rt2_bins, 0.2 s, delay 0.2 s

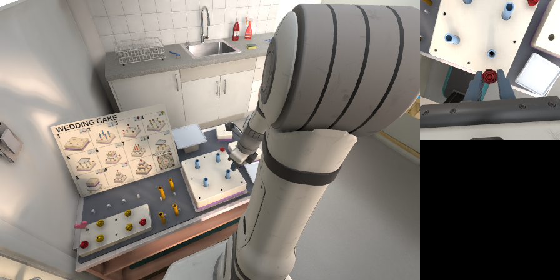R 374 -131 192, 19 11 -98, 46 -89 -1, 24. Base. Camera 0 121 744, 68 -26 -69, -36 -93 0

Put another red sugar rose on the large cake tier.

0 126 123 106 128 128 132 208 128 128 128
